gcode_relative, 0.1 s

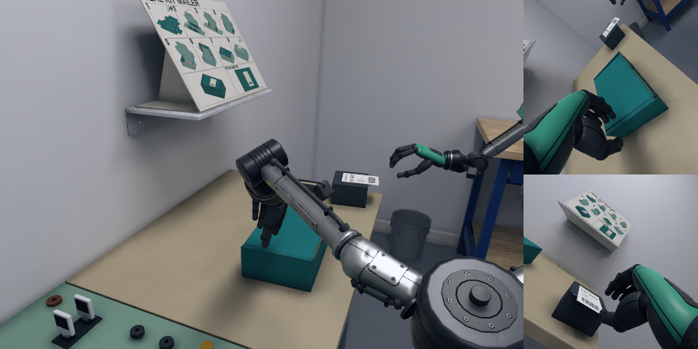R 369 -410 120, 77 12 -63, 62 10 77, 25, tips 15 27 125, 21 67 126, 4 67 125, -13 68 121, -27 70 109. L 556 157 141, 17 0 -99, -12 99 -2, 33, tips 15 -23 124, 21 -71 125, 4 -72 125, -13 -72 122, -27 -74 109. Base. Camera 301 741 521, 39 -84 -37, -90 -43 1

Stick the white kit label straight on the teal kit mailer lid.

T1 G91 G1 X10.5 Y2.3 Z-10.4 A0.5 B-1.7 C0.0 S25.1
T2 G91 G1 X0.0 Y0.0 Z0.0 A0.0 B0.0 C0.0 S33.7
